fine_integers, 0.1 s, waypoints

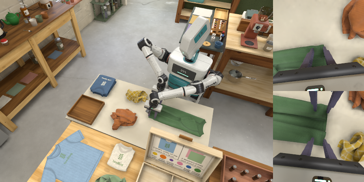R 396 -76 819, 19 3 -98, 19 -98 0, 40. L 528 -45 818, -5 -2 -100, 19 -98 1, 40. Base. Camera 1211 285 2018, -52 -37 -76, -58 81 0
39595,-7614,81863,-30980,-2945,-2949,3961,52818,-4472,81756,31151,2984,-816,4029,0,0,0

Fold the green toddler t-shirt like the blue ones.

39631,-7628,81710,-30943,-3044,-2986,3662,52834,-4473,81635,31242,2826,-807,3729,0,4,-2
